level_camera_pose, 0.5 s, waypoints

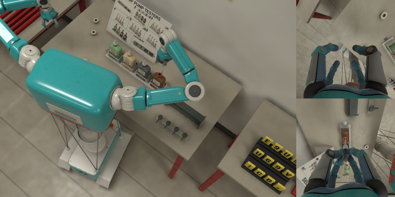R 151 1472 911, 0 100 1, -100 0 -7, 9, tips 0 -10 123, 11 0 123, 0 13 124, -12 0 123. L -497 1518 1182, -1 100 -1, 60 1 80, 50, tips 0 31 123, 32 0 123, 0 -32 123, -31 0 123. Base. Camera 1796, 4 91 42, 100 -4 0
R538868478500600501400500493009t500500500i500500500m500500500r500500500 L376879546499600499560501580050t500500500i500500500m500500500r500500500 B500500500

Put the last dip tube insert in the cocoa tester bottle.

R535869481499600501401499488000t500513492i484500490m500482490r516500491 L376879545499600499560501580050m500499500r499500500
